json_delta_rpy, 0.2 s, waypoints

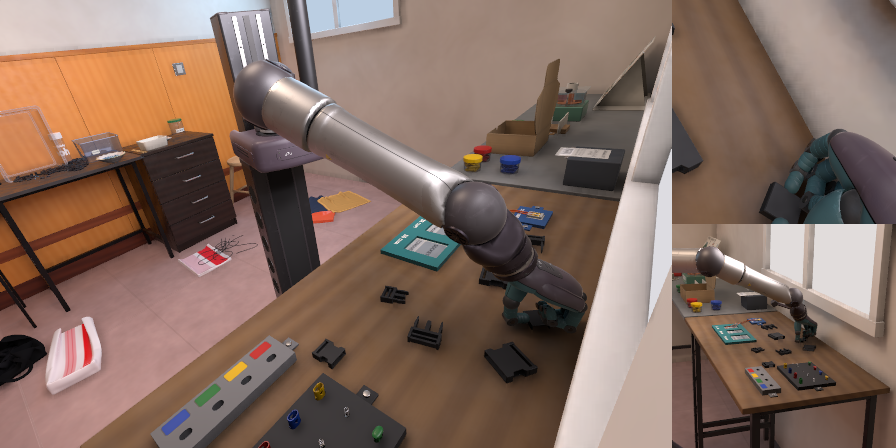R 725 102 -3, -1 -1 -100, 55 83 -1, 12, tips 17 27 106, 18 64 107, 6 43 73, -10 40 64, -21 39 58. Base. Camera 927 -310 404, -80 39 -46, 50 86 -13

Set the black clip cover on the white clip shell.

{"arm": {"position": {"x": -0.3, "y": -0.4, "z": 3.1}, "grip": 0.00, "thumb": {"thumb_x": 1.0, "thumb_y": 9.0, "thumb_z": -3.0}, "index": {"index_x": 2.0, "index_y": -9.0, "index_z": -3.0}, "middle": {"middle_x": 0.0, "middle_y": 0.0, "middle_z": -3.0}, "ring": {"ring_x": 0.0, "ring_y": 0.0, "ring_z": -3.0}, "little": {"little_x": 0.6, "little_y": 1.0, "little_z": -1.9}}, "base": {"forward": 0.0, "left": -0.2, "turn_left": 0.0}}
